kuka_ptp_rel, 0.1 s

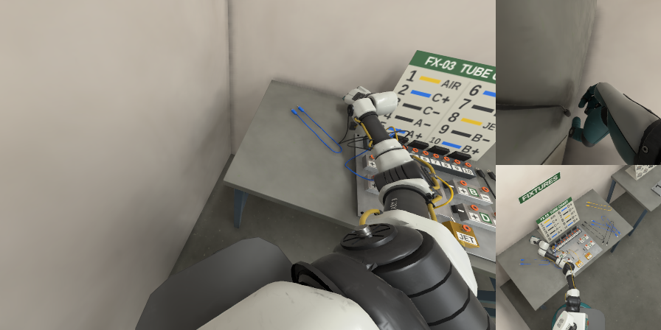R joints 23 64 62 42 -32 -43, 489 -809 30, 15 -77 -62, 98 18 1, 11, tips 18 29 106, 18 65 107, 7 44 74, -9 40 66, -21 39 60. Torso joints 208. Base. Head -27 48. Camera 141 -42 487, 46 -30 -84, -45 -89 7

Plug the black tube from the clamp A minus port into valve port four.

PTP_REL {A1 -0.22, A2 0.48, A3 0.55, A4 0.07, A5 -0.36, A6 0.53}
